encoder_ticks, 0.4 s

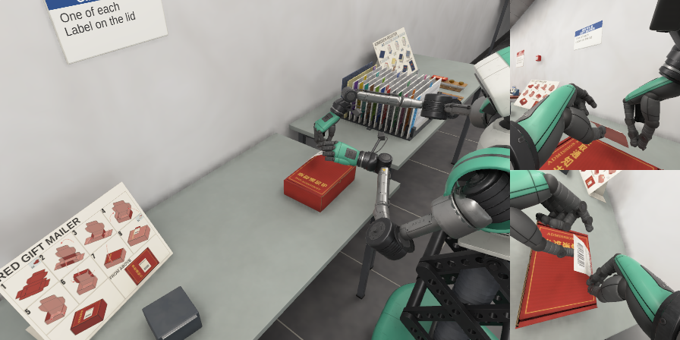R joints 73 34 -59 74 79 -68 -21, 618 -127 152, -3 -3 -100, 61 79 -4, 0, tips 15 41 125, 24 51 126, 6 51 126, -10 40 66, -22 39 60. L joints 45 11 -69 96 -53 -82 121, 579 -42 194, 89 -21 -41, -45 -61 -65, 26, tips 15 -19 124, 15 -75 125, 6 -44 74, -10 -41 66, -21 -39 59. Torso joints 252. Base. Camera 97 1002 930, 50 -63 -59, -81 -59 -6
2883,2435,1376,2890,2944,1272,1809,0,15,41,125,24,51,126,6,51,126,-10,40,66,-22,39,60,2557,2173,1260,3138,1446,1117,3429,26,15,-19,124,15,-75,125,6,-44,74,-10,-41,66,-21,-39,59,252,0,0,2048

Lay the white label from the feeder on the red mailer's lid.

2883,2435,1376,2891,2942,1272,1813,0,16,46,123,23,48,125,6,48,124,-10,40,62,-20,40,56,2557,2175,1260,3141,1446,1117,3428,26,14,-19,124,15,-75,125,6,-44,74,-10,-41,66,-22,-40,59,252,0,0,2048
